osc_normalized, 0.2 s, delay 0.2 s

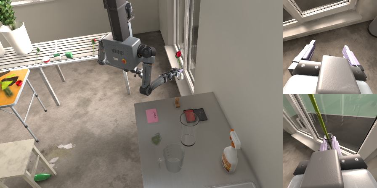R 421 -379 625, 93 -25 -26, -26 -97 0, 17. L 337 -13 473, 45 -64 -62, -89 -34 -29, 94. Base. Camera -1350 -1157 2153, 57 44 -69, 52 -85 -11

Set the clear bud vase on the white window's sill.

[-0.001, 0.002, -0.111, 0.000, 0.000, 0.000, 0.76, 0.001, -0.002, -0.106, 0.000, 0.000, 0.000, -0.99, 0.000, 0.000, 0.000]
